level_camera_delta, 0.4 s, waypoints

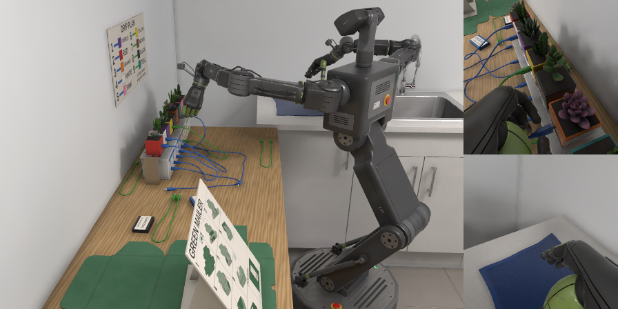R 417 565 2190, -36 91 -22, -52 0 86, 96, tips 15 -12 123, 21 106 124, 4 106 125, -13 107 122, -28 104 102. L -215 623 1783, -42 88 22, 8 -20 98, 9, tips 18 -30 106, 18 -64 108, 6 -43 74, -10 -40 66, -22 -40 59. Base. Camera 764, 0 41 91, 100 1 0

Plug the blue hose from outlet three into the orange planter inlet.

R500500500t500500500i500500500 L496516500501498499501t500500500i500500500m500499500r500500500l501500500 B500500500
